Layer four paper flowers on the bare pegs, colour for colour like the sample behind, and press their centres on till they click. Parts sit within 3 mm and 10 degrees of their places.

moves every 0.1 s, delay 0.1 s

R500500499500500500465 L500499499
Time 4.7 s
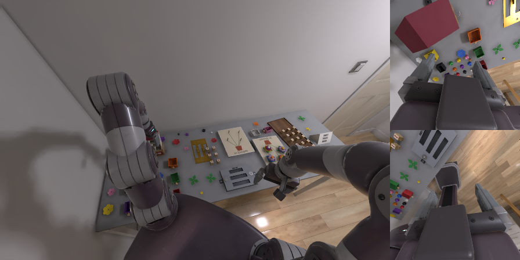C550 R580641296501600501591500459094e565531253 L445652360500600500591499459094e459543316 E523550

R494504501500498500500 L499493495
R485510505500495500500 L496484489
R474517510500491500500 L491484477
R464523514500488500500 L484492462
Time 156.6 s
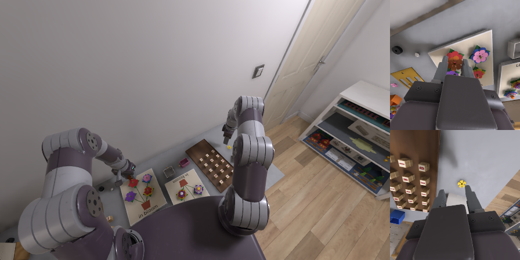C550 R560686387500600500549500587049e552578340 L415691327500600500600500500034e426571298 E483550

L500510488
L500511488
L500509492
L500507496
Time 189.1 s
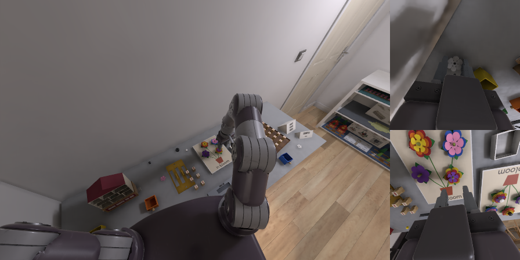C550 R554686370500600500586500550038e549570334 L364702250500600500555499584034e388578248 E483550

R536499456 L520456495
R536499455 L532466491
R535500455 L533480491499500500500
R534500456 L527491493
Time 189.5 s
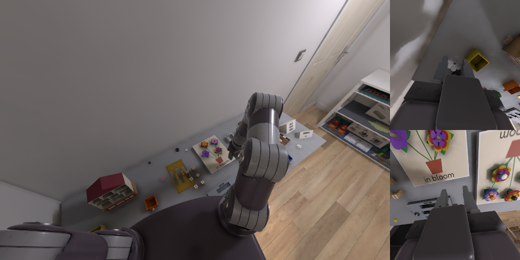C550 R568686351500600501586500550038e559565326 L374687248499600500555500584034e397563246 E483550

R527499465 L515497496
R519499475 L506499498
R510500486
hold
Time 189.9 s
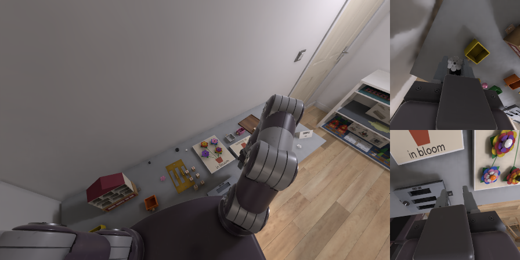C550 R577686340500600501586500551038e566563321 L378686247500600500555500584034e399562246 E483550

hold
L500500500
hold
hold
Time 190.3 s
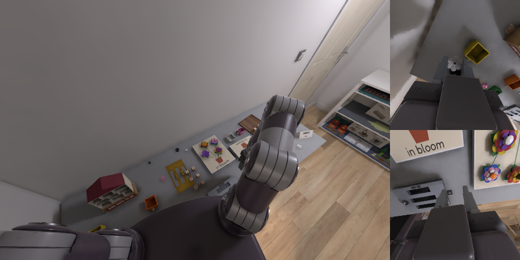C550 R577686340500600500586500550038e566563321 L378686247500600500555500584034e399562246 E483550

B500498500
B501493500
B501485500
B502477500
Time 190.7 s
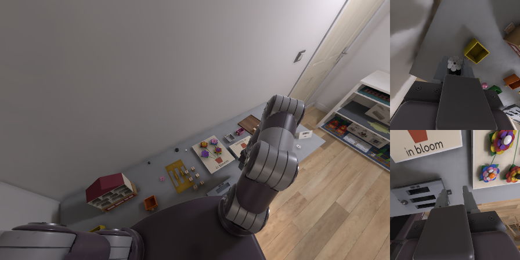C550 R577686340501600500586499550038e568563322 L379687247500600500555500584034e401562246 E483550

B503469501
B504461501
B504453500
B504448500
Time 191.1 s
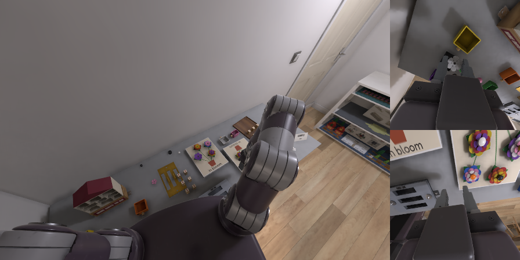C550 R577686340500600500586500550038e567563321 L379686247500600500555500584034e400562246 E483550

L501499500 B505443501
B505438501
B505434501
R502500500 B506432500
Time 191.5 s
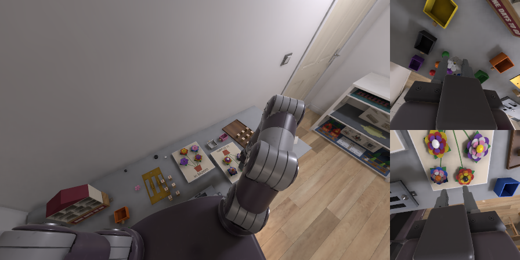C550 R577686340500600500586500550038e567563321 L379686247500600500555500584034e400562246 E483550

B506431500
B506431501
B506431501
B506432501
